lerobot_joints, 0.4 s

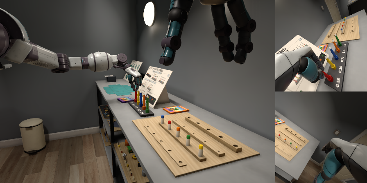R joints 42 108 -4 130 88 -61 43, 546 -408 406, 0 0 -100, 100 0 0, 119, tips 21 -14 152, 30 130 154, 6 130 155. L joints 77 62 -46 68 104 -66 -57, 788 561 124, 6 -4 -100, -66 75 -7, 0, tips 18 -45 153, 28 -68 155, 9 -56 87. Torso joints 462. Base. Camera 323 -657 415, 36 90 -23, 93 -37 -2
{"right_j1.pos": 42.4, "right_j2.pos": 108.4, "right_j3.pos": -3.6, "right_j4.pos": 130.2, "right_j5.pos": 88.3, "right_j6.pos": -60.6, "right_j7.pos": 43.4, "right_grip.pos": 100, "right_thumb_x.pos": 21.3, "right_thumb_y.pos": -13.5, "right_thumb_z.pos": 151.9, "right_index_x.pos": 30.0, "right_index_y.pos": 129.6, "right_index_z.pos": 153.6, "right_middle_x.pos": 5.7, "right_middle_y.pos": 130.3, "right_middle_z.pos": 154.5, "left_j1.pos": 76.8, "left_j2.pos": 62.5, "left_j3.pos": -45.9, "left_j4.pos": 67.6, "left_j5.pos": 104.3, "left_j6.pos": -66.0, "left_j7.pos": -57.4, "left_grip.pos": 0, "left_thumb_x.pos": 18.3, "left_thumb_y.pos": -44.6, "left_thumb_z.pos": 153.3, "left_index_x.pos": 27.7, "left_index_y.pos": -68.5, "left_index_z.pos": 155.3, "left_middle_x.pos": 8.6, "left_middle_y.pos": -55.9, "left_middle_z.pos": 86.6, "t1.pos": 461.9, "forward.pos": 0.0, "left.pos": 0.0, "turn_left.pos": 0.0}

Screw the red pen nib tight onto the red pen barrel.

{"right_j1.pos": 42.1, "right_j2.pos": 108.4, "right_j3.pos": -3.4, "right_j4.pos": 130.1, "right_j5.pos": 88.3, "right_j6.pos": -60.6, "right_j7.pos": 43.3, "right_grip.pos": 100, "right_thumb_x.pos": 21.2, "right_thumb_y.pos": -13.5, "right_thumb_z.pos": 151.9, "right_index_x.pos": 30.0, "right_index_y.pos": 129.5, "right_index_z.pos": 153.6, "right_middle_x.pos": 5.7, "right_middle_y.pos": 130.2, "right_middle_z.pos": 154.5, "left_j1.pos": 76.9, "left_j2.pos": 62.3, "left_j3.pos": -45.9, "left_j4.pos": 67.5, "left_j5.pos": 104.2, "left_j6.pos": -66.1, "left_j7.pos": -57.5, "left_grip.pos": 0, "left_thumb_x.pos": 13.8, "left_thumb_y.pos": -54.1, "left_thumb_z.pos": 152.3, "left_index_x.pos": 32.8, "left_index_y.pos": -60.1, "left_index_z.pos": 154.1, "left_middle_x.pos": 8.7, "left_middle_y.pos": -55.9, "left_middle_z.pos": 86.2, "t1.pos": 461.9, "forward.pos": 0.0, "left.pos": -0.1, "turn_left.pos": 0.0}
